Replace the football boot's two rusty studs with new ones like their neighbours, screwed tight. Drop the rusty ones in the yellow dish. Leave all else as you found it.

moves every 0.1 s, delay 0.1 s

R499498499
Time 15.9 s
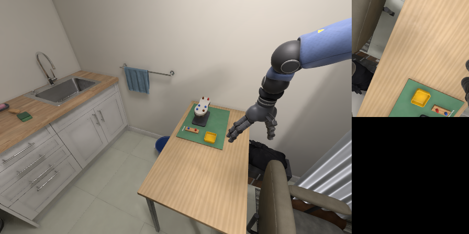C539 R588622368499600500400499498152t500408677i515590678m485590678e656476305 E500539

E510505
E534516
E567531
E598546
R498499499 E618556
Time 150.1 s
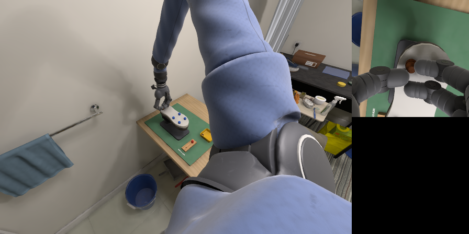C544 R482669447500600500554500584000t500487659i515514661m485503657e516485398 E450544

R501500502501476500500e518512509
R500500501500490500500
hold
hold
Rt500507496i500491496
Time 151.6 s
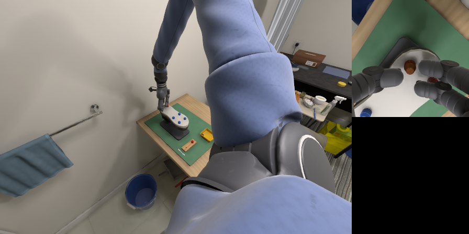C544 R482669448500600500520500598016t500479659i515519660m485517659e522487400 E450544

hold
R501499498500503500500m500501500e507508505
R500497497500516500500e519512508
R500496497500530500500
R499497496500542500500
R497498495500549500500
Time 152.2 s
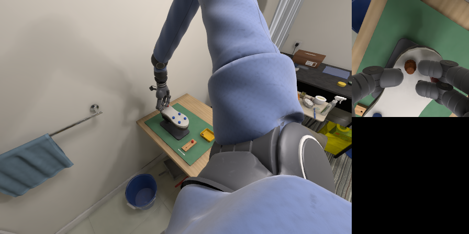C544 R482668447500600500536500593016t500479659i515518660m485518660e529489401 E450544

R497498496500551500500
R497498497501552500500
R496498497501552500500
R496498498500552500500
R497499499500551500500
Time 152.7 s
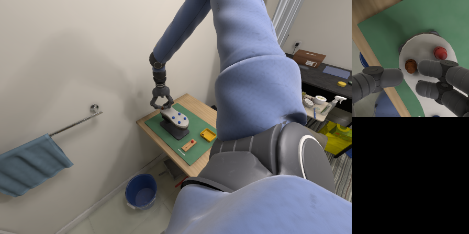C544 R480668446500600500599500516016t500479659i515518660m485518660e542496405 E450544

R497499499500550500500
R497498500500550500500
R497498501500550500500e516523507
R498498501501550500500
R499499501501549500500
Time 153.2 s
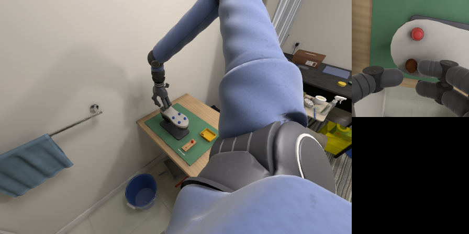C544 R478668447500600500570500428016t500479659i515518660m485518660e551506409 E450544

R498498501500549500500
R499498501500550500500
R500499502500550500500
R501499502500549500500
R502499501500549500500e510520504
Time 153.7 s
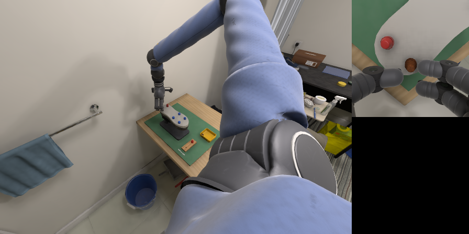C544 R478668448500600500482500402016t500479659i515518660m485518660e557514410 E450544

R502498501501550500500
R503498501501550500500
R503498500500549500500
R503498499500549501500
R503498499500550500500e509518502
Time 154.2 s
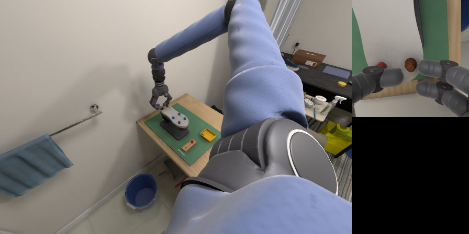C544 R479668450500600500410500457016t500479659i515518660m485518660e563522411 E450544

R504498499500549500500
R504499498500548500500
R503498497500548500500
R502498497500548500500
R502499496500547500500
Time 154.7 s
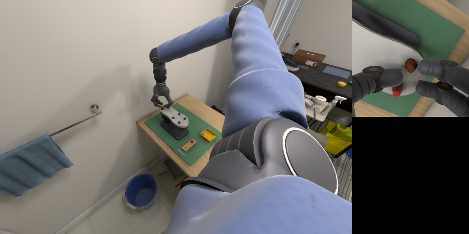C544 R480668450500600500412500547016t500479659i515518660m485518660e569528412 E450544

R502499496501544500500
R501500497501539500500e495493500
R501500497500526500500e490486500
R500498497500511500500
R500498498
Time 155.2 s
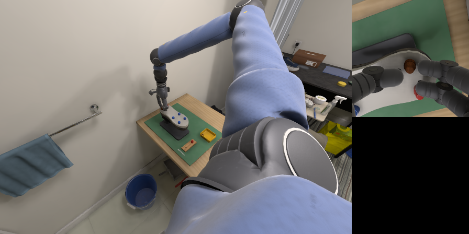C544 R481669449500600500466500594016t500479659i515518660m485518660e569527411 E450544

hold
hold
hold
Rt500505500i500495500m500495500e495499501
R500498498500499500500e495494500
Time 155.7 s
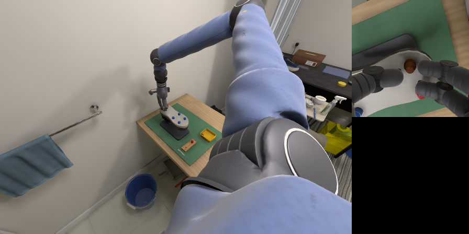C544 R481669449500600500468500595016t500479659i515518660m485518660e569527411 E450544

Rt500505500i500495500
Rt500504500i500495500m500495500
R500498499500499500500t500504500i500495500m500495500
Rt500499500i500499499m500495500
R500498498500496500500t500500499i500498499m500499500
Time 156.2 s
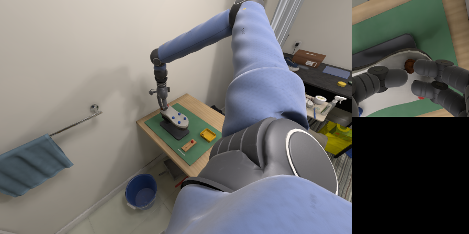C544 R481669449500600500467500594004t500485659i515513661m485511660e568525411 E450544

R500499499500491500500t500503497i500496497m500499499
R499498499500483500500t500507496i500493496m500497497
R499498500500474500500t500509495i500491495m500495497
R498498500500463500500
R498498500501455500500t500509495i500490495m500497499
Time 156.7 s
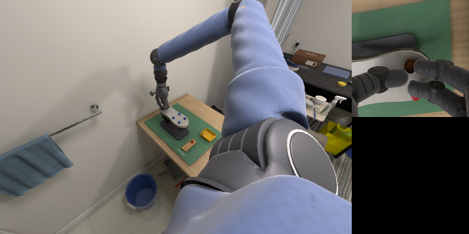C544 R481669449500600500444500583002t500485658i515514661m485507658e566523411 E450544

R497498500501451500500i500489495
R497498500500450500500t500509495
R496499500500450500500m500499500e485490500
R496499499500451500500e484491500
R496499498500451500500e482490500
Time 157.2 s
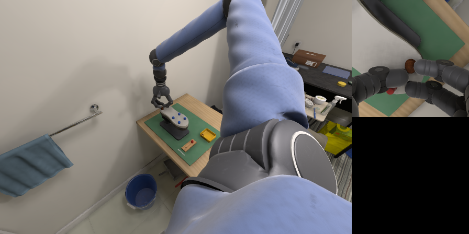C544 R480669450500600500400500506000t500486659i515514661m485504657e559515411 E450544

R496499497501449500500
R497499497501448500500
R497499496500448500500
R498499496500449500500
R498499495501449500500
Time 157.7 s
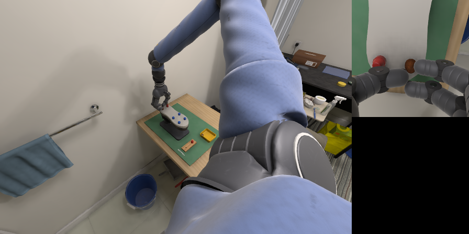C544 R478669449500600500438500421000t500486659i515514661m485503657e550507409 E450544

R499499495501448500500
R499499495500448500500
R500499495500448499500
R501499495501448500500
R502499496500448500500
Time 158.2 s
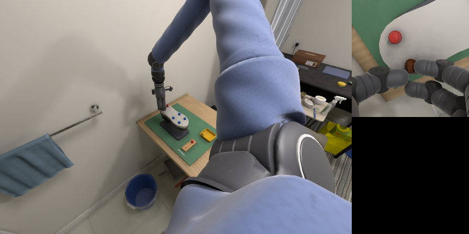C544 R478669447500600500531500405000t500486659i515514662m485503657e539497406 E450544

R503499496500449500500
R503500497500449500500
R503500497500448500500
R503500498501448500500e470493493
R504500499501448500500
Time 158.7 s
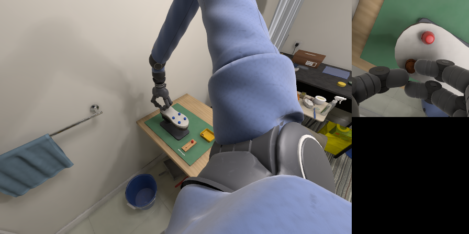C544 R479669446500600500596500474000t500487659i515514661m485503657e526489402 E450544

R504500500500449500500
R503500501500451500500e483502498
R503500501500452500500e495505502
R503500502500453500500e500507504
R502500502500454500500e501507504
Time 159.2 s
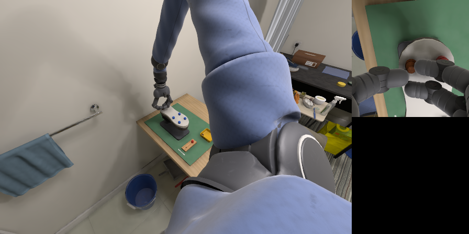C544 R481669447500600500577500564000t500487659i515514661m485503657e516485398 E450544

R501500502500459500500e510510507
R501500502500466500500e520513510
R500500501500480500500e516512509
hold
hold
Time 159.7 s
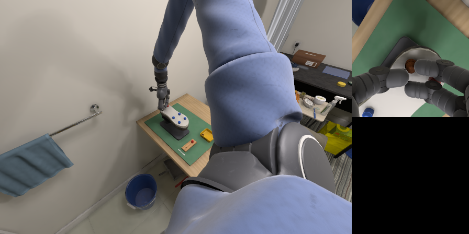C544 R482669448500600500520500598000t500486659i515514661m485503657e521487400 E450544

hold
Rt500505497i500493497
Rt500501500i500499500
Rt500498500i500501500m500501500
Rt500497500i500503500m500503500
Rt500496500i500505500m500505500
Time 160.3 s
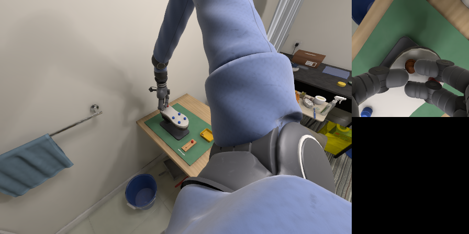C544 R482669448500600500520500598000t500486659i515514661m485503657e522487400 E450544

Rt500494500i500507500m500511501
R501497498t500496500i500503499m500511502
Rm500509503
Ri500499499m500505502
hold
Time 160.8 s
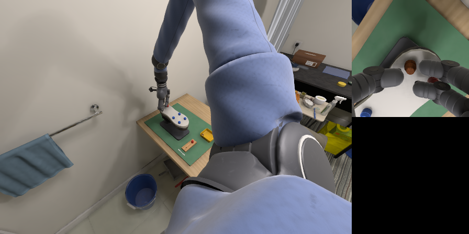C544 R482669448500600500520500598015t500480659i515520661m485515658e522487400 E450544

Rm500502501
hold
R500498498500506500500e510509506
R500497497500520500500
R500497497500534500500e523514509
R499497496500544500500
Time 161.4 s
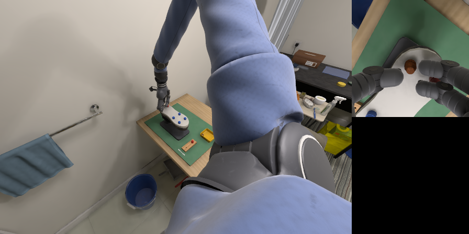C544 R482669447500600500533500594017t500479659i515519660m485518660e527488401 E450544

R497498496500550500500
R496498496501552500500
R496498497501552500500
R497498497500552500500
R497498498500552500500
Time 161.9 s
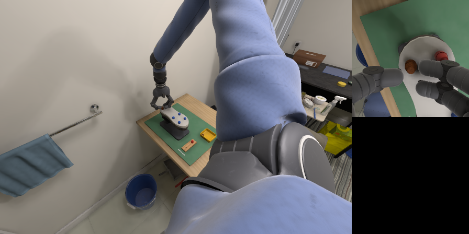C544 R480668446500600500595500530017t500479659i515519660m485518660e540495405 E450544

R497498499500551500500
R497499499500550500500
R497499500500550500500
R497498501500550500500e514523507
R498498501500549500500
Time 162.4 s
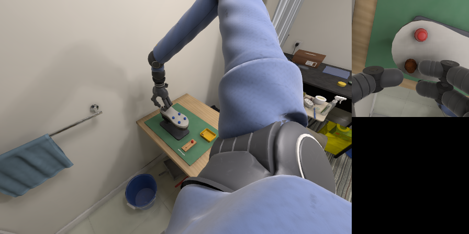C544 R478668446500600500579500438017t500479659i515519660m485518660e550504408 E450544

R500499501500549500500
R499498501500550500500
R500498501500550500500
R500498502500549500500
R501498502500550500500e509520504
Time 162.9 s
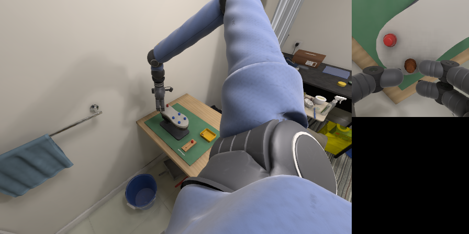C544 R478668448500600500496500400017t500479659i515519660m485518660e557513410 E450544

R502499501500550500500
R503499501500550500500
R502498501500549500500
R503498500500549500500
R503498499500550500500e508517502
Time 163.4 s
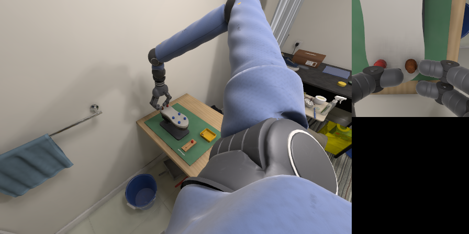C544 R479668450500600500416500445017t500479659i515519660m485518660e563521411 E450544

R503499499500550500500
R504499499500549500500
R503498498500548500500
R503498497500547500500e506513501
R503498496500547500500
